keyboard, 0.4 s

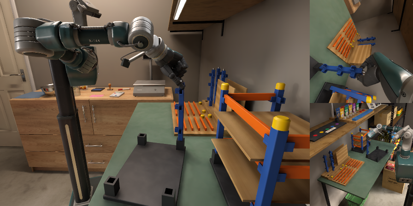R 93 126 588, 58 80 -14, 27 -3 96, 4, tips 16 34 124, 16 60 125, 7 45 63, -10 43 56, -22 41 51. Base. Camera 400, -1 31 95, 100 2 0

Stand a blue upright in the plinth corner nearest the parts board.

> a1 f6 w1 x4
